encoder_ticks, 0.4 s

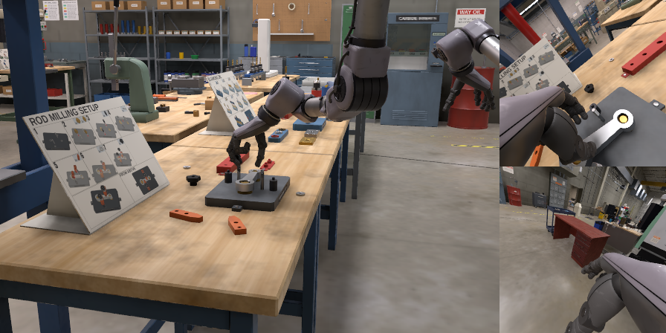R joints -6 2 123 141 96 -95, 420 -300 241, 34 -7 -94, -1 -100 7, 96, tips 15 -12 123, 26 105 124, 5 106 125, -16 106 122, -40 102 103. L joints 4 0 76 -36 -61 69, 478 352 100, 3 1 -100, -56 -83 -2, 40, tips 15 -19 124, 23 -74 126, 5 -74 125, -11 -40 66, -27 -38 59. Torso joints 737. Base. Camera -838 726 440, 93 -27 -25, -28 -96 0
1982,2071,3450,3649,3144,972,96,15,-12,123,26,105,124,5,106,125,-16,106,122,-40,102,103,2094,2046,2917,1643,1355,2830,40,15,-19,124,23,-74,126,5,-74,125,-11,-40,66,-27,-38,59,737,0,0,2048

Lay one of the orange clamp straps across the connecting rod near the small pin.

1982,2070,3450,3648,3143,972,96,15,-12,123,26,105,124,5,106,125,-16,106,122,-40,102,103,1932,2154,3046,1723,1611,2661,43,15,-18,125,23,-76,126,5,-76,125,-11,-40,66,-27,-38,59,737,0,0,2048
